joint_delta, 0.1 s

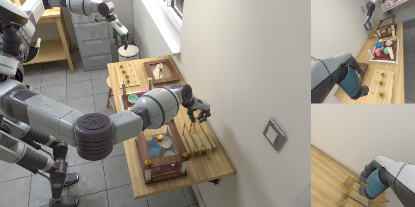R joints 119 48 -106 85 65 -49 49, 899 -292 158, 1 -1 -100, 100 2 1, 15, tips 21 41 153, 33 75 154, 9 76 154. L joints 132 83 -108 115 101 -52 -16, 621 381 238, 0 0 -100, -71 71 0, 19, tips 21 -31 153, 23 -86 155, 9 -55 93. Torso joints 459. Base. Camera 479 -1037 1067, 19 69 -70, 97 -25 1

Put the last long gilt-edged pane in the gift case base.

R495502497449541525444501t500500500i500501500m500500500 L499500500499500500499499t500500500i500500500m500501499 B500500500
